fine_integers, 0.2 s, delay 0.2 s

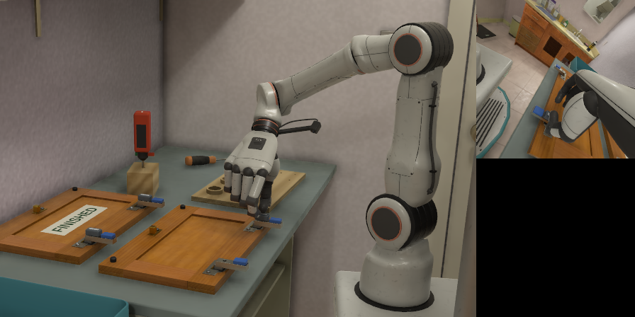R 369 -77 856, 2 9 -100, 24 97 9, 11, tips 25 43 154, 25 90 157, 9 61 105, -14 57 94, -30 55 84. Camera 274 1383 1391, 10 -96 -26, -99 -11 3
36920,-7735,85569,3727,31058,1365,1145,2469,4303,15412,2481,9014,15681,878,6142,10533,-1399,5696,9406,-3004,5525,8437

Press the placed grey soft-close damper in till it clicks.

36958,-7499,84698,3705,31005,1577,1180,2470,4278,15415,2475,8960,15674,867,6163,10570,-1409,5713,9347,-2964,5514,8442
